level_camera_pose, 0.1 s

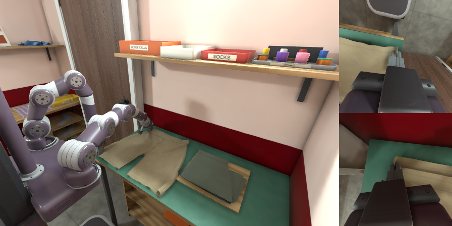R -154 696 1139, 17 80 58, 96 -1 -28, 4. L -458 701 845, 0 100 0, -83 0 56, 3. Base. Camera 717, 0 43 90, 100 -1 0
R462674535517580558596499472004 L385675461500600500417500556003 B500500500

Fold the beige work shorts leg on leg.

R462675535517580557596499472006 L385675461500600500417500556005
